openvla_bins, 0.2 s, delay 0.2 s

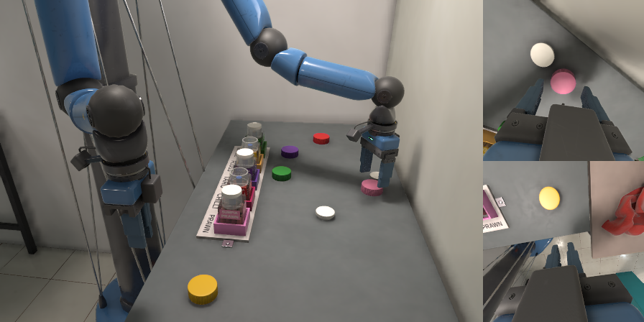R -172 127 641, 3 89 46, -16 46 -87, 17. L 350 37 993, 2 89 45, 25 44 -87, 75. Base. Camera 541, -2 -89 -45

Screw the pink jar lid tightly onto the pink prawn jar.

128 128 128 128 128 128 47 128 133 130 128 128 128 204 128 128 128
